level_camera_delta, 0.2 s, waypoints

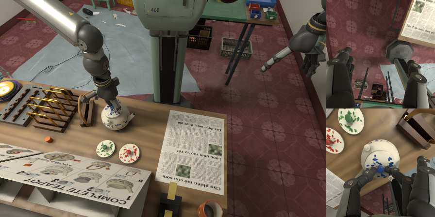R -215 592 425, -2 100 0, -72 -1 69, 16, tips 0 -18 145, 23 88 141, 0 16 146, -23 84 143. L 435 415 462, 0 100 0, -100 0 5, 126, tips 0 76 145, 23 -74 147, 0 -74 147, -23 -74 147. Base. Camera 1506, 0 82 57, 100 0 0

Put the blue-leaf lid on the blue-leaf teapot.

R500497500500500500506t500495500i500502499m500505500r500503498 L500500500500500500500 B500500500
